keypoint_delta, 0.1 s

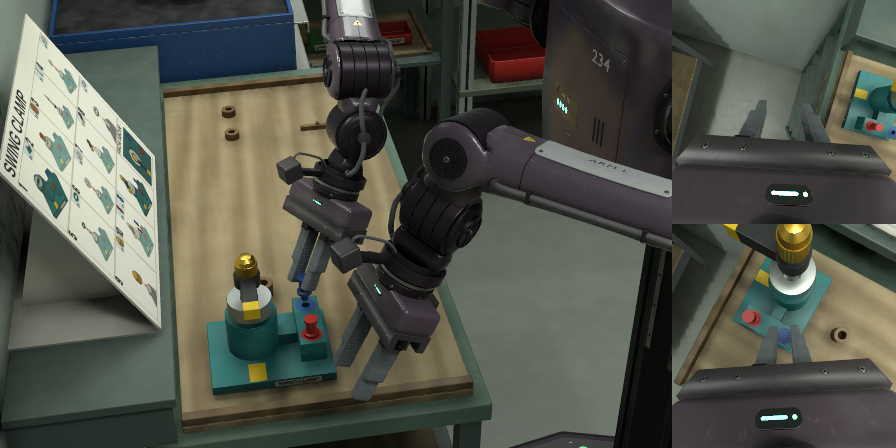R -71 904 1140, -36 88 -33, -68 0 74, 16. L -6 822 871, -44 89 -16, -35 0 94, 45. Base. Camera 1010, -2 58 81, 100 3 0

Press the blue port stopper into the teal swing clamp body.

R500501501490500512511500488 L500500500 B500500500
